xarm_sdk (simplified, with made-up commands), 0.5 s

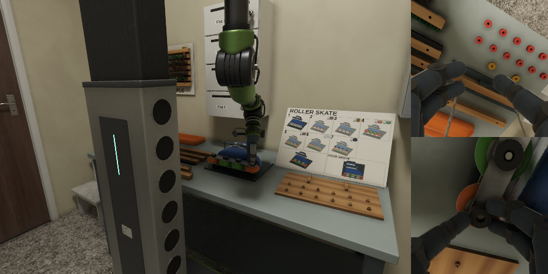R 320 -172 85, 1 0 -100, 89 45 1, 16, tips 0 -17 145, 12 15 146, -12 16 146. L 219 500 278, 0 0 -100, -40 92 0, 28, tips 0 23 146, 12 -22 146, -12 -22 146. Base. Camera -499 -523 426, 79 56 -26, 58 -82 -3
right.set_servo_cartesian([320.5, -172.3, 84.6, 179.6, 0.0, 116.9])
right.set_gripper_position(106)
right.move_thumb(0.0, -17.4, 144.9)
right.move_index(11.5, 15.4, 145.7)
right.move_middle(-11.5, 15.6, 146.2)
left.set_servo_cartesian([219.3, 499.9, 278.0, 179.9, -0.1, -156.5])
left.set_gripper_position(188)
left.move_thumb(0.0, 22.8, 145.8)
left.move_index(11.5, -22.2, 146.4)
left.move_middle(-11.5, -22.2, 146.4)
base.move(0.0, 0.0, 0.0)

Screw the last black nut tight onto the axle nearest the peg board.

right.set_servo_cartesian([321.5, -171.4, 84.3, 180.0, 0.0, 40.0])
right.set_gripper_position(8)
right.move_thumb(0.0, -8.1, 141.8)
right.move_index(11.5, 8.9, 143.8)
right.move_middle(-11.5, 9.2, 143.5)
left.set_servo_cartesian([219.1, 499.9, 278.1, 179.9, -0.1, -156.5])
left.set_gripper_position(190)
left.move_thumb(0.0, 22.7, 145.8)
left.move_index(11.5, -22.7, 146.7)
left.move_middle(-11.5, -22.1, 146.4)
base.move(0.1, 0.0, 0.0)
